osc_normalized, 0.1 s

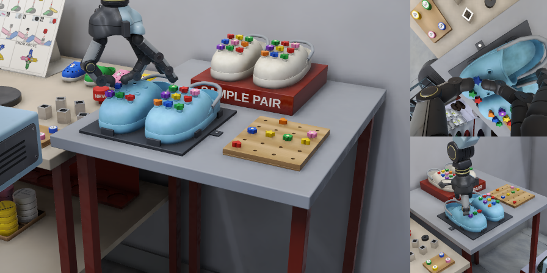R 668 26 932, 0 0 -100, 75 -66 0, 12, tips 0 -20 158, 30 120 160, 0 15 160, -30 117 163. Camera -504 -618 1386, 86 32 -40, 36 -93 1

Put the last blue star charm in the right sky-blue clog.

[0.000, 0.000, 0.000, 0.000, 0.000, 0.000, 1.00, 0.000, 0.000, 0.000, 0.000, 0.000, 0.000, 0.000, 0.000, 0.000, 0.000, 0.000, 0.000]
